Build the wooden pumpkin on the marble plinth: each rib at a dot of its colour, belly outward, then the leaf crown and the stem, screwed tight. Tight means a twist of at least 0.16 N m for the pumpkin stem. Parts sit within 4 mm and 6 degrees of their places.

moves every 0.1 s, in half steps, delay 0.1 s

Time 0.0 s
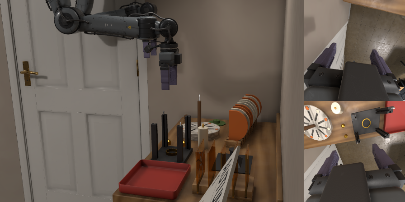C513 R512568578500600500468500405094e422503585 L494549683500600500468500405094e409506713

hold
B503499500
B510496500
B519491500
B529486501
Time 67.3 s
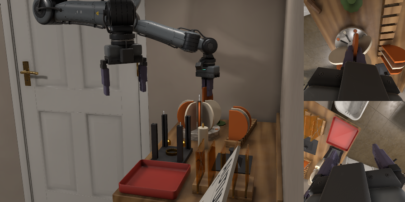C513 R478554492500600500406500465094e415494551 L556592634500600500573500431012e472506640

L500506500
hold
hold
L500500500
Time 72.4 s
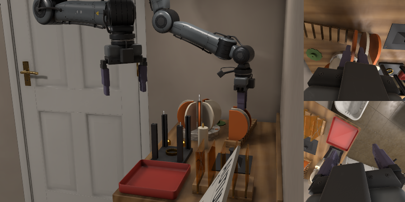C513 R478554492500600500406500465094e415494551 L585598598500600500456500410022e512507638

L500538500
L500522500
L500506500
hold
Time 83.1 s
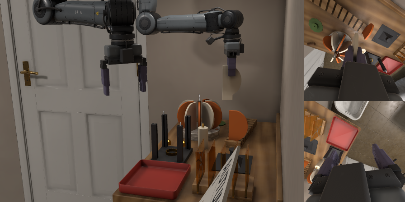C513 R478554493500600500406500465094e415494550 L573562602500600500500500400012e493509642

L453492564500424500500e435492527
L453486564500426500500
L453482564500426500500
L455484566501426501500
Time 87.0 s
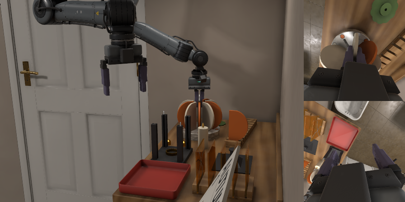C513 R478554492500600500406500465094e415494551 L548603638500600500599500487012e468505643

hold
hold
hold
L500466500
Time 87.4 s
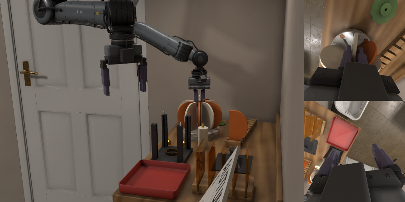C513 R478554492500600500406500465094e415494551 L548603638500600500599500487019e468505643

L500432497500502500500
L505412487500512500500
L514410474500526500500
L528442450500548500500
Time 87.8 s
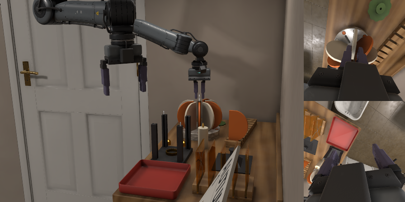C513 R478554492500600500406500465094e415494551 L548590637501600500599499483019e464503645

L537478434501566501500
L542496424500574503500
L542498424499576501500
L540500423500574500500
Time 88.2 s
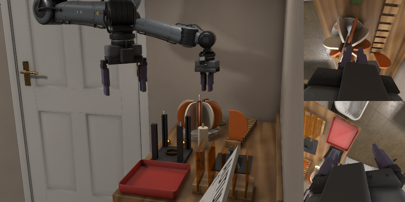C513 R478554493500600500406500465094e415494551 L556582623500600501581500441019e473506652

L540500425500574500500
L542498424499574501500
L540498423499574501500
L540500423500574500500
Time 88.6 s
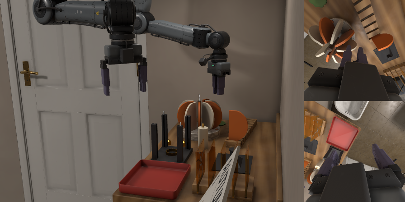C513 R478554493500600500406500465094e415494551 L565582606500600501535501406019e488509650

L540500425500572500503
L541504427499572501500
L537512431497566500500e578490467
L526526452499546499500
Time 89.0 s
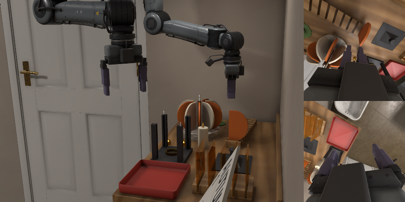C513 R478554492500600500406500465094e415494551 L574583589500600501479501402022e505508642

L514536477500524500500
L503526492499510501500
hold
hold
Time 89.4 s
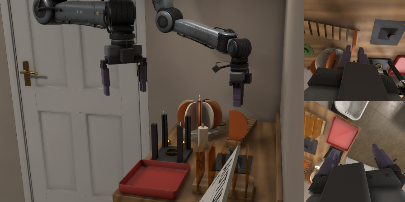C513 R478554492500600500406500465094e415494551 L578589582500600500456500410022e516506639

hold
L500520500
L500542500
L499550501
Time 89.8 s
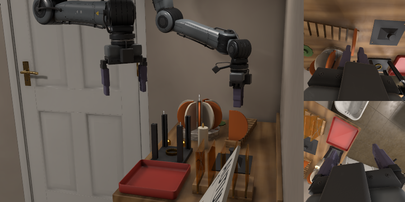C513 R478554492500600500406500465094e415494551 L578591582500600500456500410022e516506639

L501548501
L501544501
L500536500
L500522500
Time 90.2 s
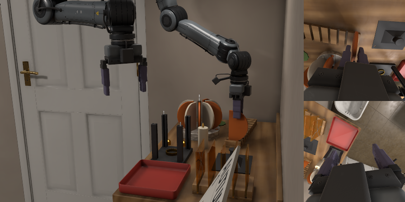C513 R478554492500600500406500465094e415494551 L578601582500600500456500410022e521505637

hold
hold
L499500501501500499478
hold
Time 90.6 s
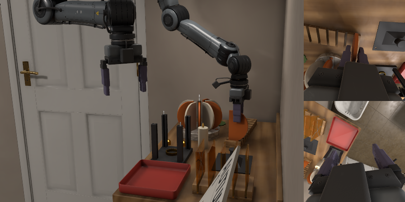C513 R478554492500600500406500465094e415494551 L578604582500600500456500410022e522504636

hold
hold
hold
hold
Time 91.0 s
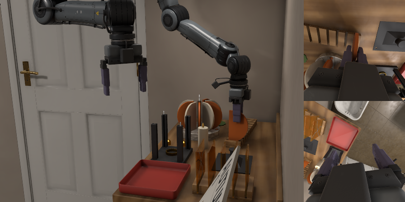C513 R478554492500600500406500465094e415494551 L578604583501600500456501410012e522504636

hold
hold
L500456497499500501500
L500410497
L500388500
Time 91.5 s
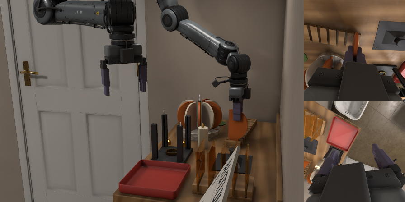C513 R478554492500600500406500465094e415494551 L578600582500600500456500410012e520505638

L499382501
L499378501501496501500
L494386508503488500500
L479420527503464500500
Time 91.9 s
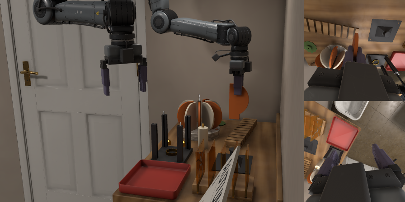C513 R478554493500600500406500465094e415494551 L578574582500600499457499410012e509508637

L465458548501440501500
L459482556500428500500
L459496556500424500500
L459500556500424500500
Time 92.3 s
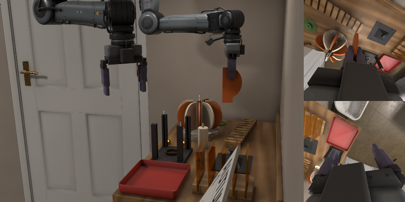C513 R478554492500600500406500465094e415494551 L572562591500600500496500400012e496509639

L459500556500426500500
L459500556500426500500
L458496555500426500500
L461488555500426500500e445488529
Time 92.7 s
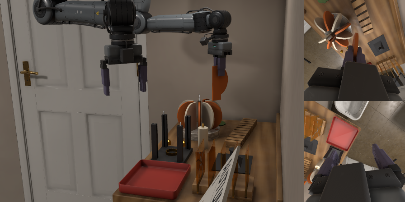C513 R478554492500600500406500465094e415494551 L562562604500600500552500415012e483508648

L461480555500426500500
L458482555500426500500
L459488556501426501500
L461494555501426501500
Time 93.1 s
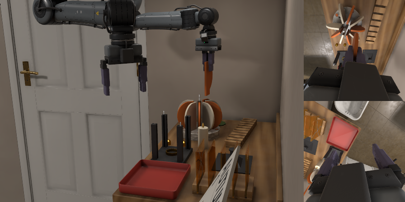C513 R478554492500600500406500465094e415494550 L553559616501600500591499458012e471505655

L461498555500426500500
L459502556500426500500
L461508555500428500500
L468534545500440500500
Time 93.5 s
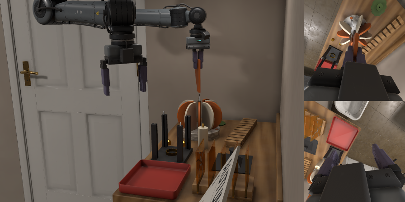C513 R478554493500600500406500465094e415494551 L544558629500600500599500515012e459499659

L477562532501456499500
L487578515503476500500
L497584506
L503586500e510510455
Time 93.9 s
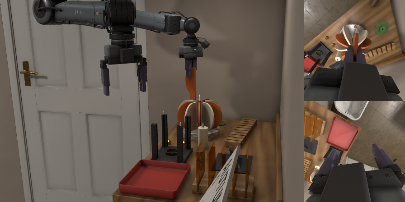C513 R477554492500600500406500465094e415494551 L538570636500600500588500548012e452497652

L501586499e516510461
L500584500e520512468
L500578500e522512477
L499548499e513508488
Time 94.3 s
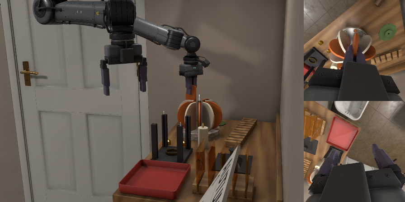C513 R478554492500600500406500465094e415494551 L538590636500600501588500548012e456499643

Le503502497
hold
hold
L500500500
